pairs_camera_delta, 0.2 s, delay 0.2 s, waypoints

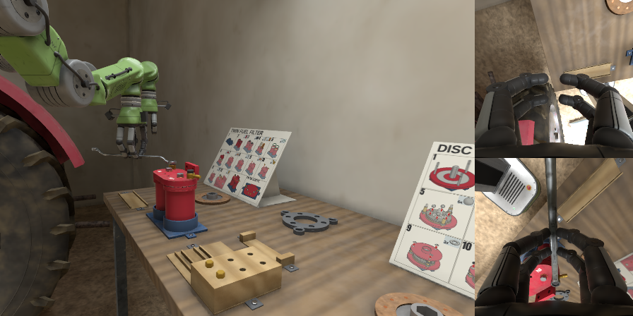R -334 -12 903, -1 99 13, 18 -12 98, 6, tips 18 -11 146, 18 11 145, -18 11 146, -18 -11 146. L -368 -95 1179, -2 99 13, 33 13 -93, 15, tips 19 15 131, 18 -16 131, -18 -15 131, -18 16 131. Base. Camera 1109, 2 -99 -14

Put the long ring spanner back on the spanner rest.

R: position x=-2 y=+0 z=-8 rotation rx=-0.1 ry=-2.8 rz=-2.6 grip=-6 thumb thumb_x=+0 thumb_y=+28 thumb_z=-16 index index_x=+0 index_y=-38 index_z=-26 middle middle_x=+0 middle_y=-39 middle_z=-26 ring ring_x=+0 ring_y=+39 ring_z=-27 | L: position x=-1 y=+0 z=+1 grip=+1 thumb thumb_x=+0 thumb_y=+0 thumb_z=+0 index index_x=+0 index_y=+0 index_z=+0 middle middle_x=+0 middle_y=+1 middle_z=+0 ring ring_x=+0 ring_y=-1 ring_z=+0 | base forward=+0 left=+0 turn_left=+0.0
